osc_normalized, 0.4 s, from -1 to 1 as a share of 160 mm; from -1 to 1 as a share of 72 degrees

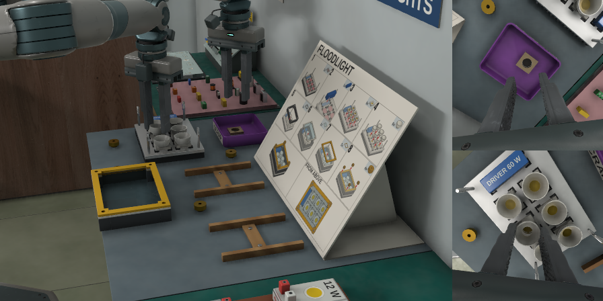R 557 131 62, 0 0 -100, 97 -25 0, 36. L 713 268 104, 0 0 -100, -97 25 0, 36. Base. Camera 1112 -1188 657, -26 87 -42, 96 27 -2

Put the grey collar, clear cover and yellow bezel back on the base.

[0.009, 0.007, -0.028, 0.000, 0.000, 0.000, 0.47, 0.000, 0.000, 0.000, 0.000, 0.000, 0.000, 0.43, 0.000, 0.000, 0.000]
